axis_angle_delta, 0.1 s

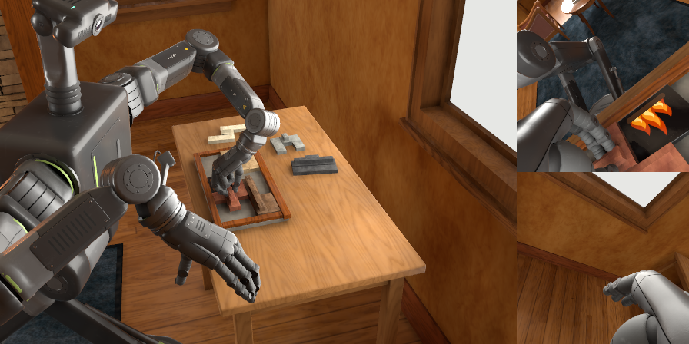R 409 -297 296, 0 -1 -100, 100 0 0, 96, tips 15 -12 123, 21 106 124, 4 106 125, -13 107 122, -28 104 102. L 287 314 49, 3 -1 -100, 93 36 2, 11, tips 15 -32 125, 23 -59 125, 7 -58 125, -10 -42 56, -22 -42 51. Base. Camera 602 -919 910, -15 83 -54, 99 15 -4

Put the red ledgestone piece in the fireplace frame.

right position: 0.0 0.0 0.0; rotation: -0.98 -0.18 0.10 0.1
left position: -0.2 0.1 -0.2; rotation: 0.17 0.98 -0.11 0.1; gripper: 0.0; thumb: 0.1 -2.0 -0.7; index: -0.1 0.7 -0.3; middle: -0.1 1.1 -0.5; ring: 0.0 0.0 0.0; little: 0.1 0.0 0.0
base: 0.0 0.0 0.0
